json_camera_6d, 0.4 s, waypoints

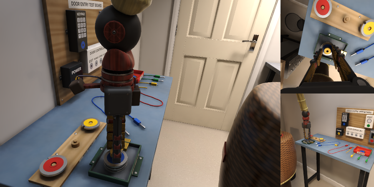R -59 135 441, -7 90 43, -16 -43 89, 36. Camera 372, 7 -90 -43
{"arm": {"position": [-0.059, 0.135, 0.441], "rotation": [-0.984, 0.005, -0.176, -0.161, -0.434, 0.886], "gripper": 0.036}}

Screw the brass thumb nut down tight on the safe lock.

{"arm": {"position": [-0.060, 0.135, 0.441], "rotation": [-0.644, 0.289, -0.709, -0.762, -0.326, 0.560], "gripper": 0.036}}
